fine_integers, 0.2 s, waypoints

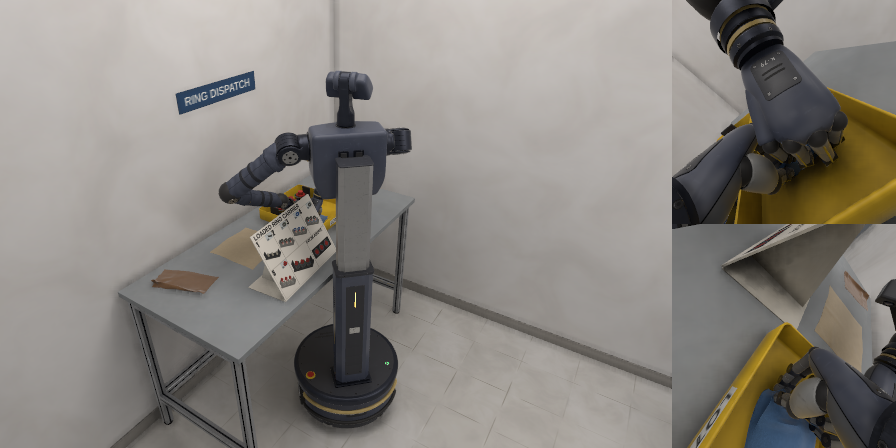R 346 87 30, 28 -7 -96, -66 71 -25, 0, tips 15 39 124, 21 51 125, 7 50 126, -12 47 122, -28 49 109. L 394 137 30, 15 -18 -97, -67 71 -24, 0, tips 15 -41 124, 22 -53 126, 4 -51 125, -13 -47 121, -27 -49 109. Base. Camera -1686 370 1246, 84 -16 -51, -19 -98 0
34595,8686,3046,-10851,26849,-2565,0,1495,3946,12441,2140,5063,12489,663,4995,12609,-1223,4731,12196,-2796,4921,10927,39395,13716,2970,-11205,28377,-3486,0,1506,-4054,12418,2179,-5331,12623,364,-5092,12547,-1264,-4686,12117,-2722,-4936,10945,0,0,0

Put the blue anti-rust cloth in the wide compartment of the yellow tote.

34590,8570,3006,-10850,26875,-2578,0,1895,6847,10991,1990,3863,11888,481,4097,12084,-1270,4971,12193,-2841,5169,10978,39425,13761,2929,-11211,28387,-3469,0,1906,-6854,10968,1939,-3588,11803,473,-4370,12112,-1262,-4928,12162,-2817,-5185,10945,7,0,1
